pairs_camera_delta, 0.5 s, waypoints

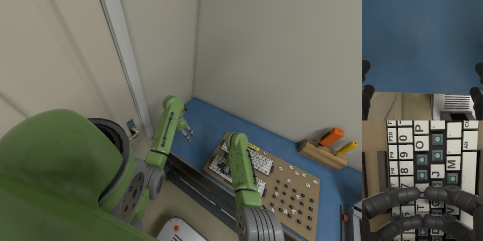R 287 277 781, 18 73 66, -58 62 -53, 4, tips 18 -10 131, 18 10 131, -18 7 129, -18 -8 129. L -5 65 815, 12 52 85, 81 44 -38, 126, tips 18 74 147, 18 -74 147, -18 -74 147, -18 74 147. Base. Camera 791, 0 -66 -75

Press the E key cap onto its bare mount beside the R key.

R: position x=+62 y=-13 z=-30 rotation rx=-0.8 ry=-10.7 rz=-12.9 grip=+18 thumb thumb_x=+0 thumb_y=-9 thumb_z=+0 index index_x=+0 index_y=+9 index_z=+0 middle middle_x=+0 middle_y=+12 middle_z=+2 ring ring_x=+0 ring_y=-13 ring_z=+2 | L: position x=+0 y=+0 z=+0 | base forward=+0 left=+0 turn_left=+0.0
